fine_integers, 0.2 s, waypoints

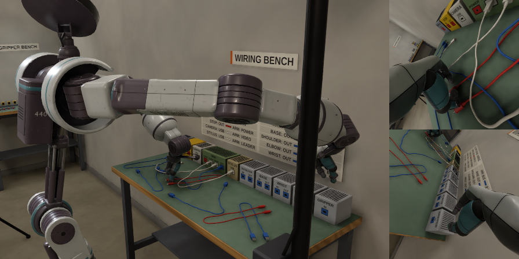R 762 -583 207, 37 -10 -92, 27 96 0, 14, tips 21 34 153, 23 83 155, 8 54 93. L 531 159 5, -26 15 -96, -46 -89 -1, 10, tips 24 -36 133, 26 -79 135, 9 -54 92. Base. Camera -370 -1276 739, 58 77 -27, 80 -60 -2
76175,-58306,20652,3744,27250,-758,1408,2150,3389,15335,2307,8255,15468,833,5419,9251,53084,15884,488,-29423,7133,4415,974,2403,-3649,13300,2612,-7904,13469,852,-5423,9161,0,0,0

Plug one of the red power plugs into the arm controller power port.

76193,-58286,20646,3743,27253,-760,1417,2152,3436,15335,2298,8241,15463,812,5440,9203,53145,16152,216,-29272,7580,4367,377,2455,-3912,13241,2667,-7688,13406,851,-5424,9048,-3,2,1
